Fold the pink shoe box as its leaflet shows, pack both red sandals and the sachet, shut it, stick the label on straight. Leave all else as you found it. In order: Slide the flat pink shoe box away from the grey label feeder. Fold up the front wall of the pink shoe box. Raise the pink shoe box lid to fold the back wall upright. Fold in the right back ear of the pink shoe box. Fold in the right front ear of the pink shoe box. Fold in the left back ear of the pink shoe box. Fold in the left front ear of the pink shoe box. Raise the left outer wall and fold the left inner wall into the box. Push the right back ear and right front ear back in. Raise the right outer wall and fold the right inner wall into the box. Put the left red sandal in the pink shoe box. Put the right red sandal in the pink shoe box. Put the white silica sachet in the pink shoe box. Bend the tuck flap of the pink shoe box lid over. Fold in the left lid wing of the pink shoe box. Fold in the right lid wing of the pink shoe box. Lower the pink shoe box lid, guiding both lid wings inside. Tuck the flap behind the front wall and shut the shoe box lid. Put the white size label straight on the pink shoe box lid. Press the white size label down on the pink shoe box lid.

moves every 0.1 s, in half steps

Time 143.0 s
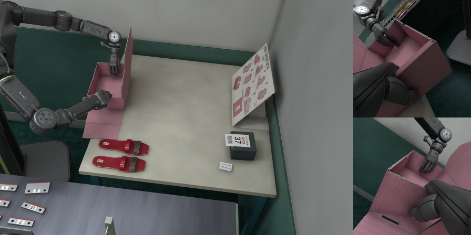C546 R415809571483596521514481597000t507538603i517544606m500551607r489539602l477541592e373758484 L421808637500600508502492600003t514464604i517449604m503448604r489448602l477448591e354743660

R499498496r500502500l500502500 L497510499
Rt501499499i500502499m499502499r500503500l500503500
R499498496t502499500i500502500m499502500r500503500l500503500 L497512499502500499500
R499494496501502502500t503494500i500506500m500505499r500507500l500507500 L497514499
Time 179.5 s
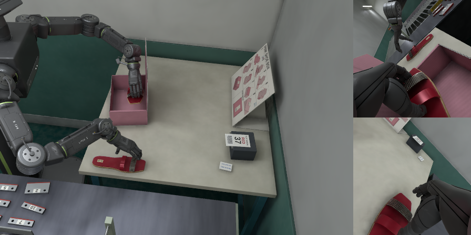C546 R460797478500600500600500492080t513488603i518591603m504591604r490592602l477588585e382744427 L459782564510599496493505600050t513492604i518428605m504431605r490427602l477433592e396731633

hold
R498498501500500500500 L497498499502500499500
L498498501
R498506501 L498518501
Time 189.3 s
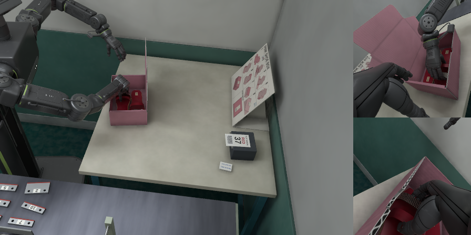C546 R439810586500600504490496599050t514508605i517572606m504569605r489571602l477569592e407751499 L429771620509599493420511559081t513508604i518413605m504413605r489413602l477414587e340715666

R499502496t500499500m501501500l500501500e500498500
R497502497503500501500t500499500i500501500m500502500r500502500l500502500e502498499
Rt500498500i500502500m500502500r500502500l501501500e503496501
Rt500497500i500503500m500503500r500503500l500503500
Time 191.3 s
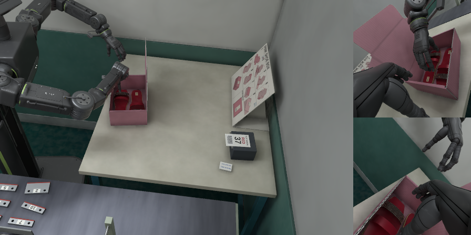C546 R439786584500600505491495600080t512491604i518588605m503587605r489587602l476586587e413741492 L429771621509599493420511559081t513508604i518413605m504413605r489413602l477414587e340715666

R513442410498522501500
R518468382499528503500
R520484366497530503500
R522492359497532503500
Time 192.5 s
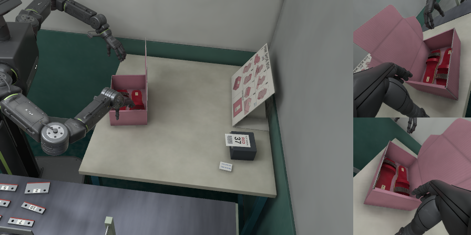C546 R450780524500600501542499591080t512492604i518586605m503587605r489587602l476586587e402733441 L429771620509599493420511559081t513508604i518413605m504413605r489413602l477414587e340715666

R515500386497536499500
R513502386499540496500
R511506387500544496500
R509508388500548494500
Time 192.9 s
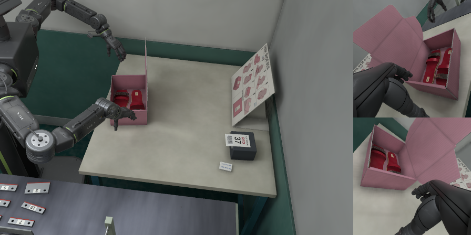C546 R452780506502600501561498580080t512492604i518586605m503587605r489587602l476586587e393731430 L429771620509599493420511559081t513508604i518413605m504413605r489413602l477414587e340715666

R508508390502550493500
R505510395502552493500
R503510401502552493500
R502510403501550491500
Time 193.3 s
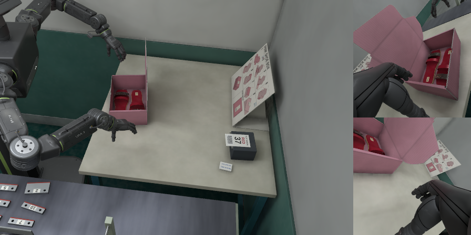C546 R453782490506600501580495560080t512492604i518586605m503587605r489587602l476586587e383730422 L429771620509599493420511559081t513508604i518413605m504413605r489413602l477414587e340715666

R503510407501550491500e452488469
R503510407501548491500e455486472
R504510409502548493500
R504510409502548493500
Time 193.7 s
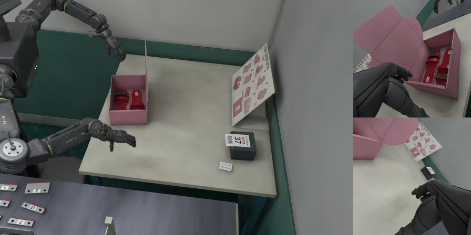C546 R454784475511599499593490537080t512492604i518586605m503587605r489587602l476586587e375728417 L429771620509599493420511559081t513508604i518413605m504413605r489413602l477414587e340715666

R504510409502550493500
R504512409501550491500
R502510409501550491500
R504510409499550492500
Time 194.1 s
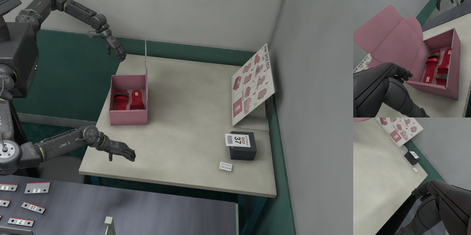C546 R455786461514599497598486510080t512492604i518586605m503587605r489587602l476586587e369727414 L429771620509599493420511559081t513508604i518413605m504413605r489413602l477414587e340716666

R502510409499550492500
R504510409501548491500
R504510409501548491500
R504510409502548493500
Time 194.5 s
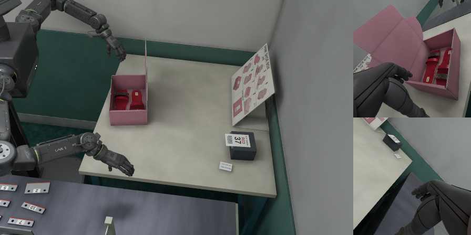C546 R457787447517598494597482484080t512492604i518586605m503587605r489587602l476586587e366726412 L429771620509599493420511559081t513508604i518413605m504413605r489413602l477414587e340716666

R502510409502550493500
R502512409502550493500
R504510409501550491500
R504510409501550491500
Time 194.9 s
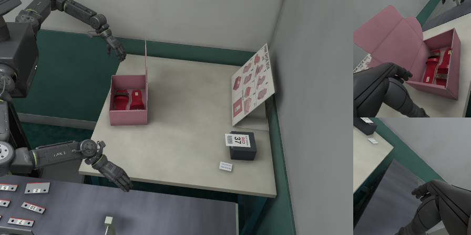C546 R457789432519598490589479459080t512492604i518586605m503587605r489587602l476586587e365727412 L429771620509599493420511559081t513508604i518413605m504413605r489413602l477414587e340716666

R502508426500540494500
hold
R499502481
hold
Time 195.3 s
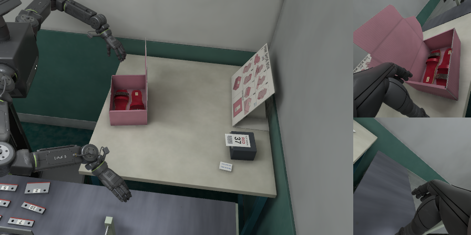C546 R458790425519597487581477446080t512492604i518586605m503587605r489587602l476586587e365727412 L429771620509599493420511559081t513508604i518413605m504413605r489413602l477414587e340716666

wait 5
R499498503
hold
hold
hold
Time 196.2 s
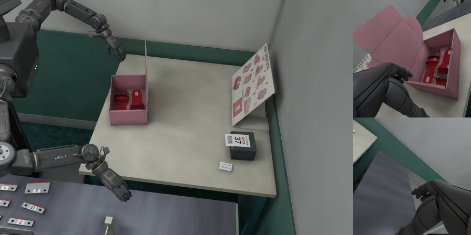C546 R458790425519597487581477447080t512492604i518586605m503587605r489587602l476586587e365728412 L429771620509599493420511559081t513508604i518413605m504413605r489413602l477414587e340716666

hold
B503500503
B511499509
B523498518
B534497527
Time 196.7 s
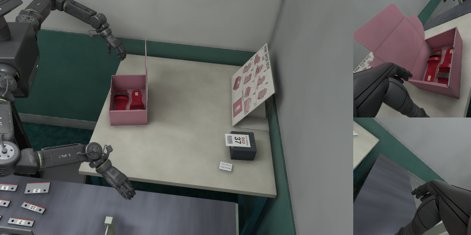C546 R464789428520597488582477449080t512492604i518586605m503587605r489587602l476586587e372728414 L430770623509599493419511557081t513508604i518413605m504413605r489413602l477414587e341716666

L506504500501500502500 B544497536
B551497542
B556496546
L499500503 B558496548
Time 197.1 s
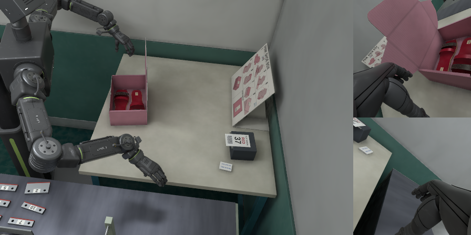C546 R496790445521597490588477458080t512492604i518586605m503587605r489587602l476586587e406728420 L440771635509599495413511548081t513508604i518413605m504413605r489413602l477414587e346716668

B558496548
B556497545
B551497541
B543497535
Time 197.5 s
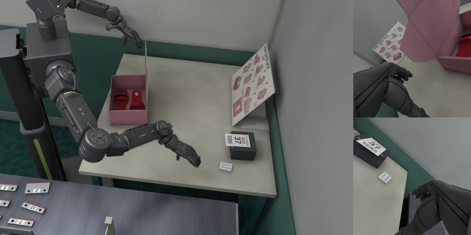C546 R529790469522597493593477470080t512492604i518586605m503587605r489587602l476586587e443728433 L450771650510599496407510536081t513508604i518413605m504413605r489413602l477414587e351716671

B533498528
B522498519
B511499509
L495496498
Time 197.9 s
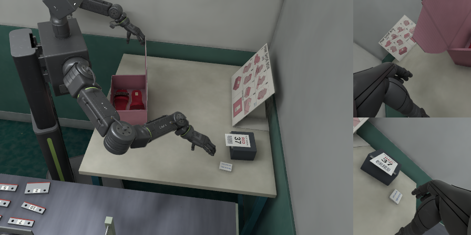C546 R543790482522597494594477476080t512492604i518586605m503587605r489587602l476586587e459727440 L453771657510599496405511531081t513508604i518413605m504413605r489413602l477414587e353715672

hold
hold
hold
hold
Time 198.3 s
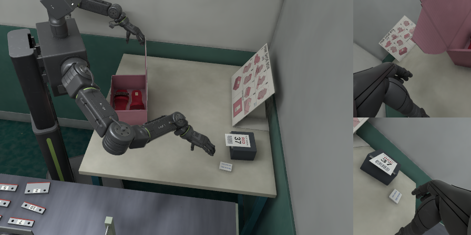C546 R542790481522597494594477475080t512492604i518586605m503587605r489587602l476586587e459728440 L452770657510599497405511531081t513508604i518413605m504413605r489413602l477414587e354716672

R500500500
hold
hold
hold
